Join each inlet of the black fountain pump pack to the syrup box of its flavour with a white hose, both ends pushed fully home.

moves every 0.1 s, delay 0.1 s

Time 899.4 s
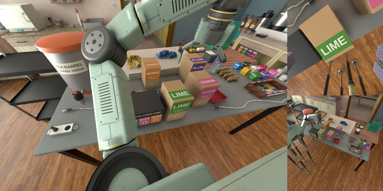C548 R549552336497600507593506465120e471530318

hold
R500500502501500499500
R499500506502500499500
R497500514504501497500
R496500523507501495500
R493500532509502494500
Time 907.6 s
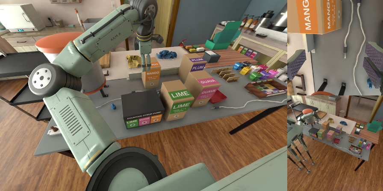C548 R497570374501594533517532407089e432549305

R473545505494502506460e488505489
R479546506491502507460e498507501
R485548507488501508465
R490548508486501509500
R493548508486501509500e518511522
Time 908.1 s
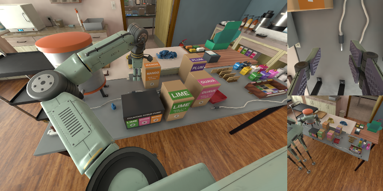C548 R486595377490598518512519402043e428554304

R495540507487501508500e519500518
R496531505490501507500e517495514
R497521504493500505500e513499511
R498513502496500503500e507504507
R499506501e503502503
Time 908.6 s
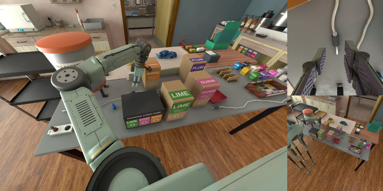C548 R483612380478598499510501400031e437556313

hold
hold
hold
R500501500500500497500
R499503500501500494500
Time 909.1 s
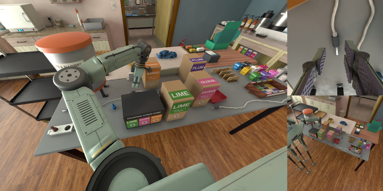C548 R483613380478597498509500400031e438557313

R498509499501500491500
R498515499501499490500
R499524499500499492500
R500530499500500495500e492516496
R500530500e495514498
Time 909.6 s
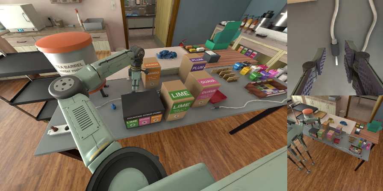C548 R483621380492600499510500400031e432564310

R499523500
R500515500
R500508500
R500502500
hold
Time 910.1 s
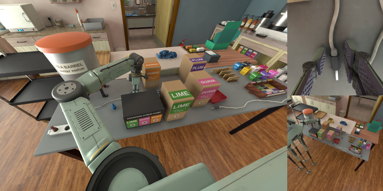C548 R482630380493600499510500400031e430569310

R500500500
hold
hold
R500501500
R500502500
hold
hold
R500501500
R500502500
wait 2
R500502500500500500469
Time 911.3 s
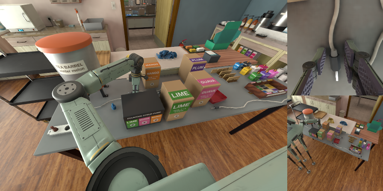C548 R482631380493600499510500400031e430570310

hold
hold
hold
hold
hold
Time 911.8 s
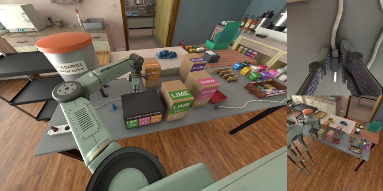C548 R482631380493600499510500400017e430570310

hold
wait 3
R500498501
R500494500501501500500
R501484500502502500500
R502474499503504500500
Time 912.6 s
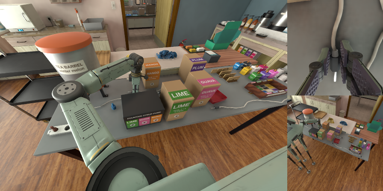C548 R483630380493600499509500400016e430569309

R504463498505506500500e497480493
R506456496506507500500e497475491
R510449493507509500500e497474490
R512447492507511500500e498476490
R514448492507511500500e500477491
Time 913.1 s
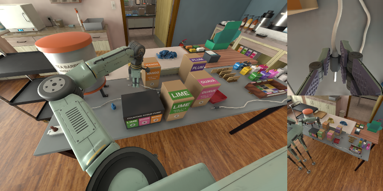C548 R485610378493599510498510401016e429559306

R517448491507511500500e502478493
R523453491507511500500e505481497
R530462492506511499500e509484502
R538472493504511499500e514487508
R546479494503511498500e519489513
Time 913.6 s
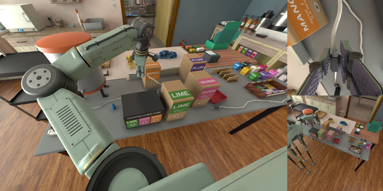C548 R496585374497597524478523405016e431548303

R552486494503511498500e523492517
R555489494503511498500e526494519
R556491494503511498500e528494519
R557491494503511498500e531494519
R557491494502512498500e532495518
